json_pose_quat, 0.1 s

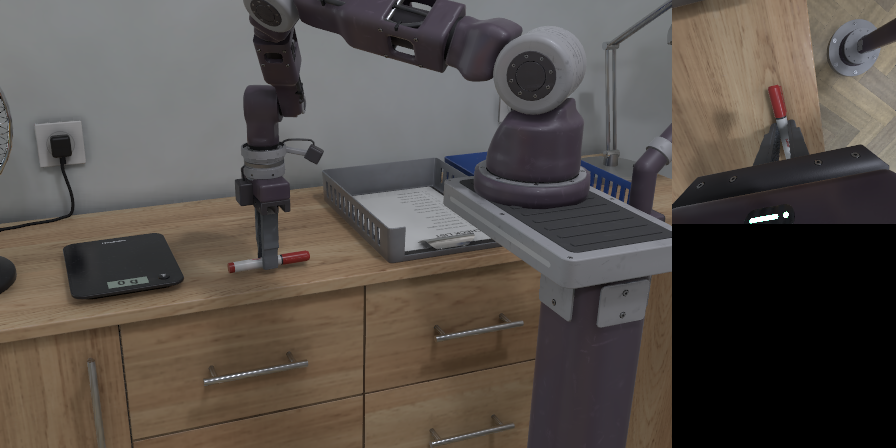R 541 199 23, 0 0 -100, -100 -3 0, 15. Camera -653 506 556, 88 -31 -36, -34 -94 0
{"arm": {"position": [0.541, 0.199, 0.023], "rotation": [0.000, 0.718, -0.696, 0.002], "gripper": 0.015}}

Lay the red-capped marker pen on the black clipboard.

{"arm": {"position": [0.546, 0.185, 0.063], "rotation": [0.001, 0.718, -0.696, 0.001], "gripper": 0.000}}
